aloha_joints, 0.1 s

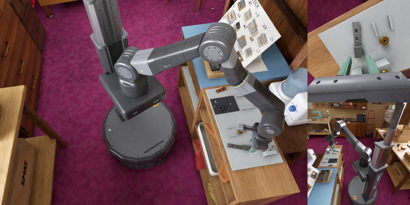R joints -32 61 62 0 57 -14, 625 282 53, 0 0 -100, -72 69 0, 40. Torso joints 403. Base. Camera 714 -267 1044, -46 26 -85, 55 84 -4
[-0.564, 1.063, 1.084, 0.006, 0.993, -0.248, 0.36, 0.403, 0.000, 0.000, 0.000]

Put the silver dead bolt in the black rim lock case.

[-0.566, 1.081, 1.080, -0.004, 0.984, -0.232, 0.36, 0.402, 0.000, 0.000, 0.000]
